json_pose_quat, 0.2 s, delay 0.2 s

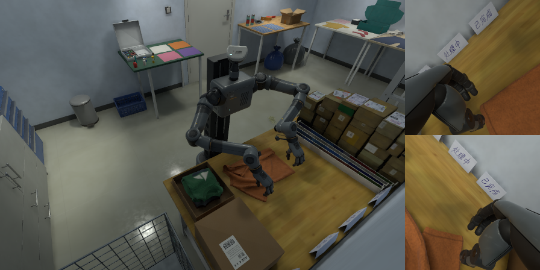R 667 -231 93, 0 1 -100, 96 26 1, 40, tips 17 19 124, 26 75 125, 6 75 124, -15 75 121. L 619 61 92, 0 4 -100, -100 5 0, 37, tips 17 -20 123, 26 -74 125, 6 -74 125, -15 -74 121. Base. Camera 1048 -859 1103, -63 38 -68, 52 85 0
{"right": {"position": [0.667, -0.231, 0.093], "rotation": [0.000, -0.607, -0.795, -0.004], "gripper": 0.040, "thumb": [0.017, 0.019, 0.124], "index": [0.026, 0.075, 0.125], "middle": [0.006, 0.075, 0.124], "ring": [-0.015, 0.075, 0.121]}, "left": {"position": [0.619, 0.061, 0.092], "rotation": [0.013, -0.690, 0.724, 0.013], "gripper": 0.037, "thumb": [0.017, -0.020, 0.123], "index": [0.026, -0.074, 0.125], "middle": [0.006, -0.074, 0.125], "ring": [-0.015, -0.074, 0.121]}, "base": [0.000, 0.000, 0.000]}

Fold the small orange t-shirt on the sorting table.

{"right": {"position": [0.679, -0.219, 0.070], "rotation": [-0.007, -0.563, -0.827, 0.000], "gripper": 0.033, "thumb": [0.017, 0.025, 0.123], "index": [0.026, 0.073, 0.125], "middle": [0.006, 0.073, 0.124], "ring": [-0.015, 0.072, 0.121]}, "left": {"position": [0.632, 0.060, 0.069], "rotation": [0.013, -0.691, 0.723, 0.014], "gripper": 0.034, "thumb": [0.017, -0.021, 0.123], "index": [0.026, -0.072, 0.125], "middle": [0.006, -0.073, 0.125], "ring": [-0.015, -0.073, 0.121]}}
